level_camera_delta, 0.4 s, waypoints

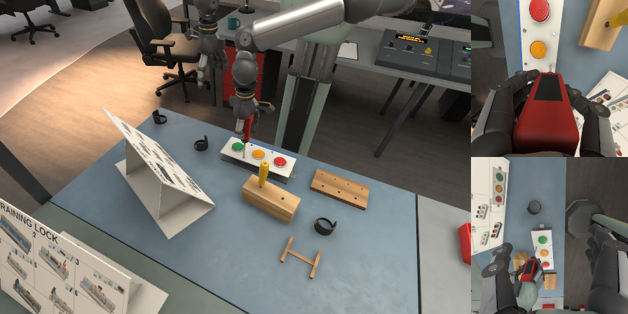R -79 441 822, 1 100 0, 43 0 90, 126, tips 0 -73 145, 23 71 147, 0 71 147, -23 71 147. L 47 572 662, 5 100 2, -43 4 -90, 35, tips 0 27 144, 23 -24 147, 0 -26 146, -23 -22 146. Base. Camera 759, 2 73 68, 100 -2 0

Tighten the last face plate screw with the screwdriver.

R499500499500500500500t500500500i500500500m500500500r500500500 L502508500500502500485t500464482i500522493m500523492r500520493 B500500500
